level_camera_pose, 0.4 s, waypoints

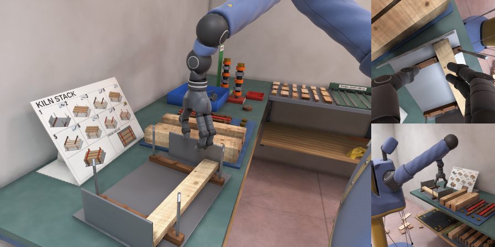R 47 379 759, 1 100 -1, 56 -1 -83, 64, tips 0 -44 176, 15 42 178, -15 43 178. Base. Camera 1372, 2 39 92, 100 -5 0
R512595440501600499556499417064t500500500i500500500m500500500 B500500500

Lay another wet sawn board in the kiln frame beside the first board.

R518588475501600499516499401065i500501500
